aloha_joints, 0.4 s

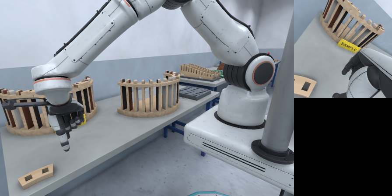R joints -57 42 88 -64 61 91, 522 478 65, -2 -1 -100, 94 -35 -1, 40, tips 21 24 177, 21 109 178, 9 62 105, -14 58 93, -31 56 84. Torso joints 531. Base. Camera -71 610 402, 68 -66 -31, -70 -71 -2
[-0.989, 0.732, 1.534, -1.112, 1.073, 1.581, 0.29, 0.021, 0.024, 0.177, 0.021, 0.109, 0.178, 0.009, 0.062, 0.105, -0.014, 0.058, 0.093, -0.031, 0.056, 0.084, 0.531, 0.000, 0.000, 0.000]

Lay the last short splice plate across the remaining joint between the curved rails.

[-1.039, 0.881, 1.357, -1.100, 0.952, 1.480, 0.29, 0.021, 0.024, 0.177, 0.021, 0.109, 0.178, 0.009, 0.062, 0.105, -0.014, 0.057, 0.093, -0.030, 0.056, 0.084, 0.531, 0.000, 0.000, 0.000]
